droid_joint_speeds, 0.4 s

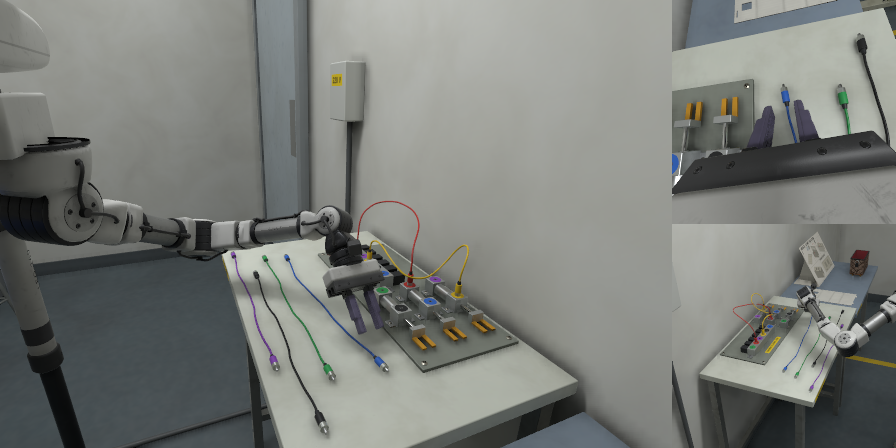R joints -54 62 80 106 -92 -71 -141, 735 -151 913, 5 -70 -72, -100 -9 1, 28. Torso joints 675. Base. Camera 431 -699 1335, 37 87 -33, 92 -38 1

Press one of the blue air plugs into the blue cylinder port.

[-0.01, 0.01, 0.04, -0.01, -0.01, 0.03, 0.01, 0.74, 0.002, 0.000, 0.000, 0.000]
